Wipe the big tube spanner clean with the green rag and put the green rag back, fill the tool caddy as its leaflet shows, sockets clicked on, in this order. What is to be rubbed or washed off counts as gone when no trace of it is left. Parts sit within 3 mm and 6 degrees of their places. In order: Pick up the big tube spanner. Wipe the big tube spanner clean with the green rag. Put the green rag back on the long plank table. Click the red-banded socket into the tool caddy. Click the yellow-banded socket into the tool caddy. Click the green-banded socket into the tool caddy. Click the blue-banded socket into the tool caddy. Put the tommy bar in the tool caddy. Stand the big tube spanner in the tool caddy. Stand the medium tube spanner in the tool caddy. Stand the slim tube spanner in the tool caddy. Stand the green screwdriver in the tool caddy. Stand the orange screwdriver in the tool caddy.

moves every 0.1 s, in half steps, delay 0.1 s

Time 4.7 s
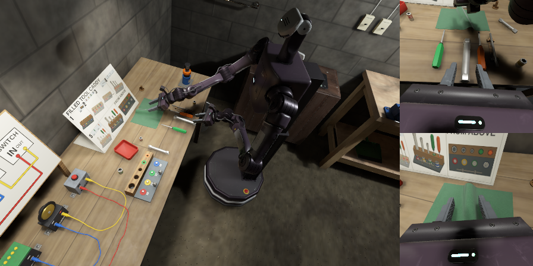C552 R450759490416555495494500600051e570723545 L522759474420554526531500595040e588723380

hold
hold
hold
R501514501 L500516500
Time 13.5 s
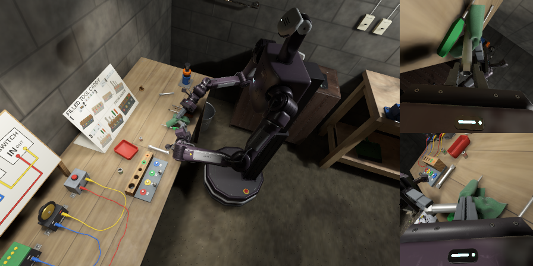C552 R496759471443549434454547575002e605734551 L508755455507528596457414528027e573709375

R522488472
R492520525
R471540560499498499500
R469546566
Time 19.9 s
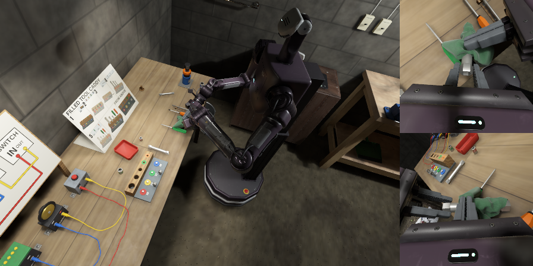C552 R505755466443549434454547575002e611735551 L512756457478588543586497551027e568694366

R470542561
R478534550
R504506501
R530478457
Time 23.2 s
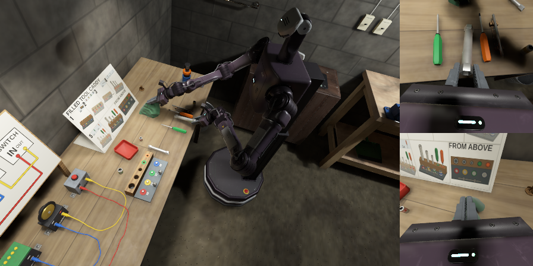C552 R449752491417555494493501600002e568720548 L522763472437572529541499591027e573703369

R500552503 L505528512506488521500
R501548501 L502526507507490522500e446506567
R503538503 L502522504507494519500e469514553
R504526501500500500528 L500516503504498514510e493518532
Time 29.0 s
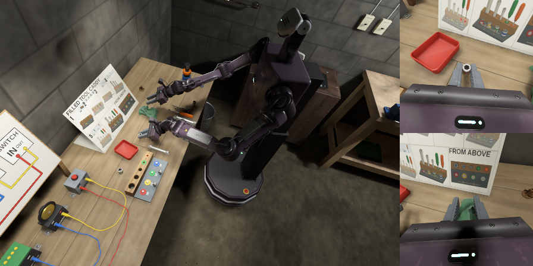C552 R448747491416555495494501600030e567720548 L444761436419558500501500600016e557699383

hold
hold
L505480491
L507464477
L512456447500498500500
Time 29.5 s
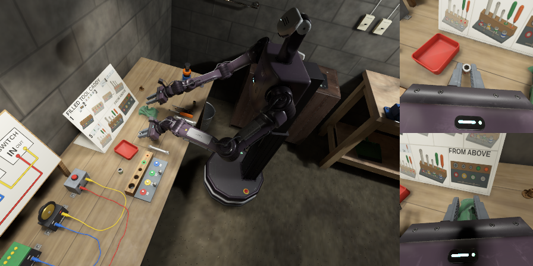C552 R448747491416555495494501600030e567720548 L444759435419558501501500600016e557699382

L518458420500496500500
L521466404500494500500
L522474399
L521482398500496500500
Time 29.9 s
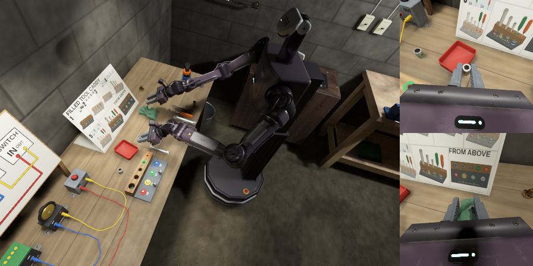C552 R448747491416555495494501600030e567720548 L448751419419558498498500600016e564694370

L521488398500494500500
L521492401500494500500
L521494401500496500500
L522502399500496500500
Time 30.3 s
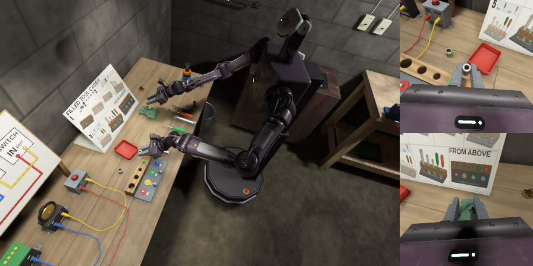C552 R448747491416555495494500600030e567720548 L452748396419559495494500600016e573689360

L523506398500494500500
L522512399
L521520401500496500500
L520532408500496500500
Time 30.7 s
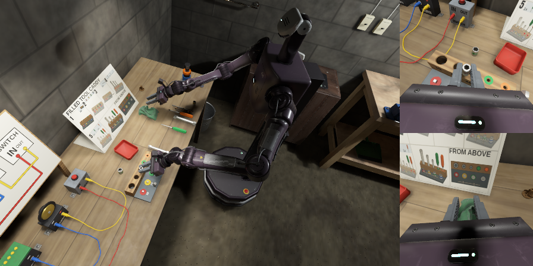C552 R448747491416555495494501600030e567720548 L457750374419559493491500600016e582684353

L518542422500496500500
L512542450
L507536477497498500500
L504520496
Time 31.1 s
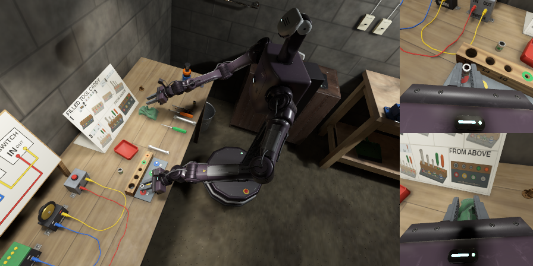C552 R448747491416555495494500600030e567720548 L460759356420559491489499599016e585685352

hold
hold
hold
hold
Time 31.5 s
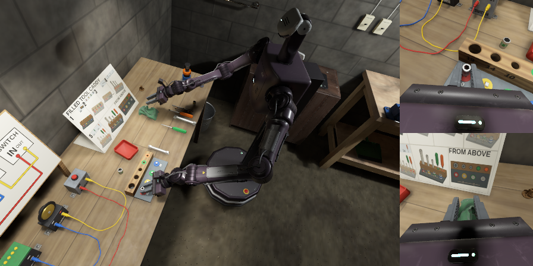C552 R448747491416555495494501600030e567720548 L460762356420559490488500599016e584686353

hold
hold
L500496503
hold
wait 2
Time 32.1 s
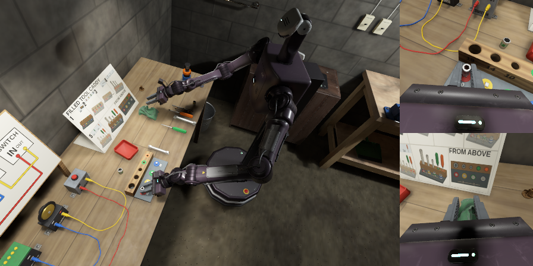C552 R448747491416555495494500600030e567720548 L460762356420559490488500599016e584686353

L504504501
L506510502501500501500
L506512502
L501512501500500500500
L501512501
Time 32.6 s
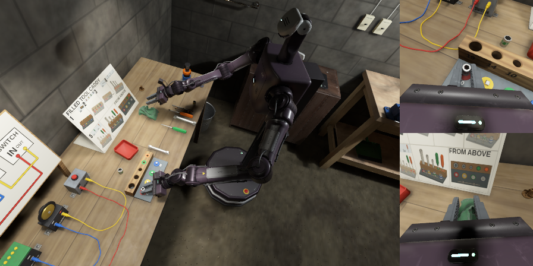C552 R448747491416555495494500600030e567720548 L460764356420559491488500599016e584687353

L504518501
L504522501
L504524501
hold
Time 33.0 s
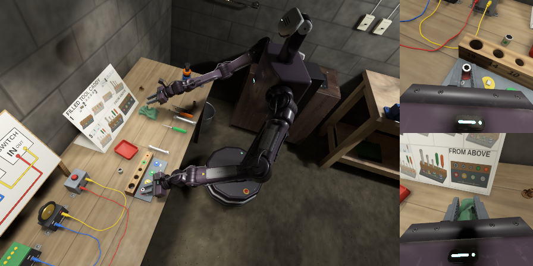C552 R448747491416554495494501600030e567720548 L460765356419558490488499599016e583689354

L504520501
hold
hold
L504504501
L504496501
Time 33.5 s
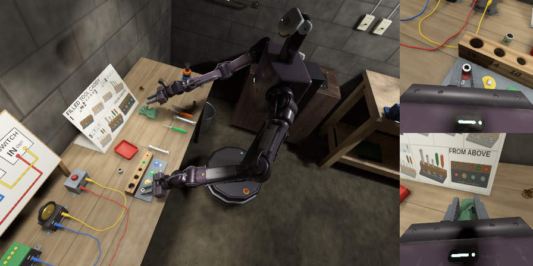C552 R448747491416555495494501600030e567720548 L460767356419558490488500599016e583689355

L504494501
hold
hold
hold
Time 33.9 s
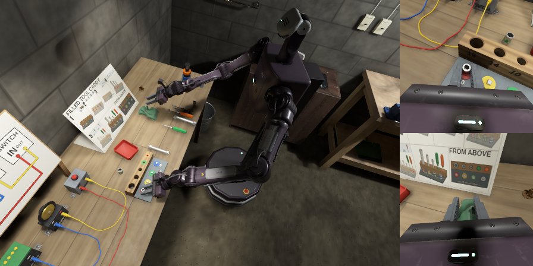C552 R448748491416555495494500600030e567720548 L460767356420559491488500599016e583688354

L503496503
R503498503 L503498503500500500510
hold
hold
hold
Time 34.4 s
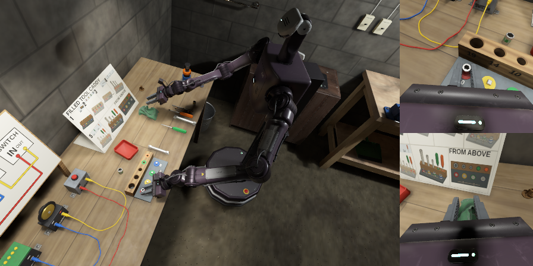C552 R448747491416555495494501600030e567720548 L460767356420559491488500599016e583689354

hold
hold
hold
hold
R508492518 L506476502
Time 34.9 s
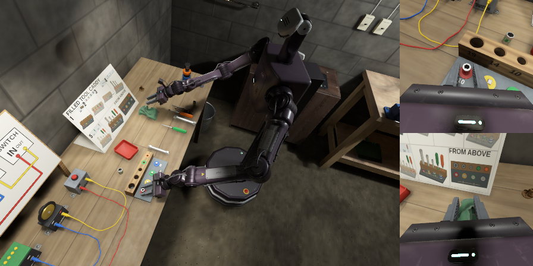C552 R448747491416555495494500600030e567720548 L460767356420559491488500599026e583689354

R515484537500502500500 L510456504500500500514
R525476562 L515440510
R530472580 L520438523500504500500
R532470590499502499500e541508544 L527446551499508501500
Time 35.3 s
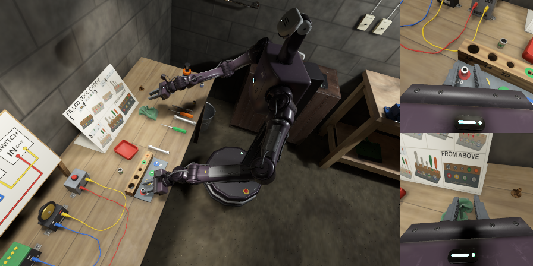C552 R451744501416555495495500600030e571720554 L462757357420559491488499599038e586684352

R532470590e542508537 L536460580500512500500
R531474589501502499500e542504537 L541472595500516500500
R532478590501502499500e540502536 L543480597500518500500
R534480591e542500534 L543488599500516500500
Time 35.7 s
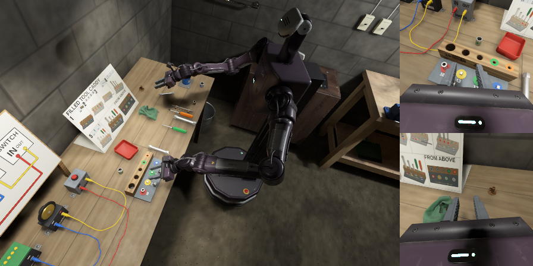C552 R458738521417555497496500600030e581722565 L470749374419559499499500600040e592679348

R532484590499502499500e542498531 L543488599500516500500
R531498589499504499500e540496530 L544492601500518500500
R529512582e539494529 L544496601500518500500
R522520557 L543498602500516500500
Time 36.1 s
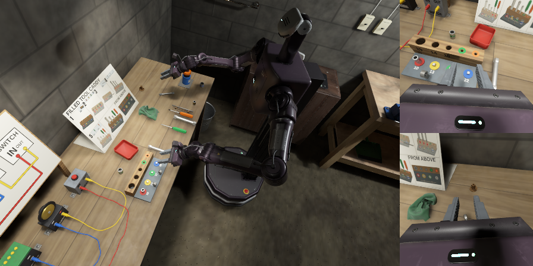C552 R465736540417556498498501600030e591721573 L479748396420559509511500599040e594678347

R512524529 L543496602501516501500
R504518511 L543498599501516501500
L543500599500518500500
L544502601500518500500e477524514
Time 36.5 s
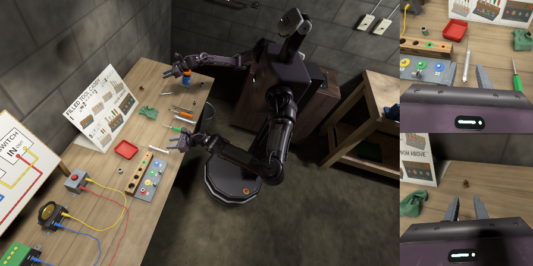C552 R467740546417556498498501600030e596720576 L488747419421559519524500597040e592681349

L546502599500516500500e473524516
L544502598500516500500
L543504599500518500500
L544506601500518500500
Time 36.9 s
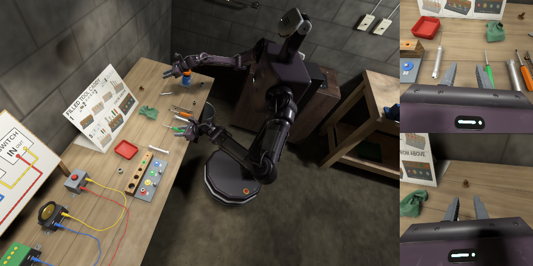C552 R467740546417556498498501600030e596721576 L497748441425559529536500593040e587687352

L546506599500516500500
L546506599500516500500
L544506598501516501500
L544508598501516501500
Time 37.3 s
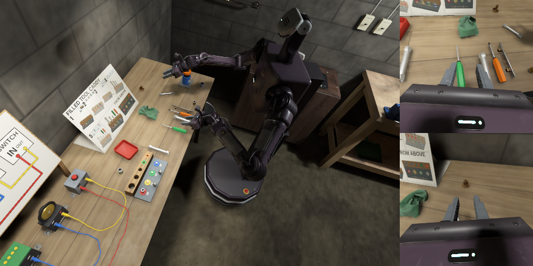C552 R467740546417556498498501600030e596721576 L507750463429559538548500588040e581696359

L546510596500516500500
L546510596500518500500
L544510598500518500500
L546514596500516500500
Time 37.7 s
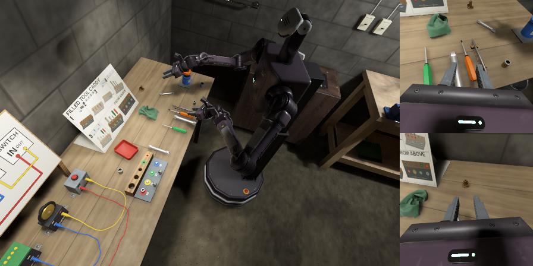C552 R467740546417556498498501600030e596721576 L516752485434559547559500581040e574705370

L546516596500516500500
L545518594500516500500
L541520587501516501500
L532522563503512500500
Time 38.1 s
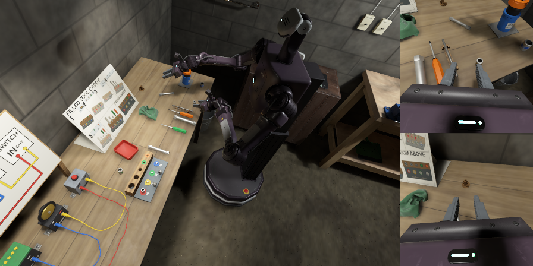C552 R467740546417556498498501600030e596721576 L525756506441559555568500573040e568713385

L521522537501506499500
L511512515
L506502502500502500500
hold
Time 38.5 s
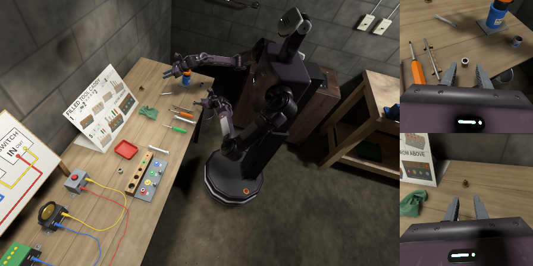C552 R467740546417556498498501600030e596721576 L529760514443559558571500570040e566716393

hold
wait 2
R503498497 L501500496
L502502494
hold
